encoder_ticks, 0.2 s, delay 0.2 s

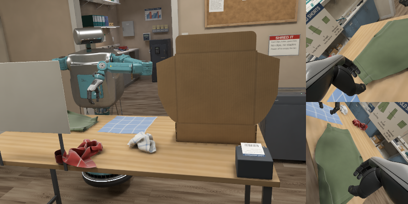R joints 86 55 -73 130 67 -81 48, 437 -173 129, -15 -7 -99, 89 42 -17, 31, tips 15 24 124, 21 70 125, 4 70 125. L joints 87 60 -75 130 60 -77 55, 464 199 129, -6 2 -100, -96 27 7, 32, tips 15 -24 124, 21 -70 125, 4 -71 125. Torso joints 254. Base. Camera 1890 983 536, -93 -26 -27, -25 97 -7
3031,2674,1214,3524,2813,1130,2592,31,15,24,124,21,70,125,4,70,125,3034,2729,1192,3525,2734,1177,2670,32,15,-24,124,21,-70,125,4,-71,125,254,0,0,2048

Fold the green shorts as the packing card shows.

3080,2759,1261,3469,2890,1162,2490,48,15,14,124,21,79,125,4,79,125,3079,2781,1245,3500,2792,1166,2636,48,15,-14,124,21,-79,125,4,-79,125,256,0,0,2048
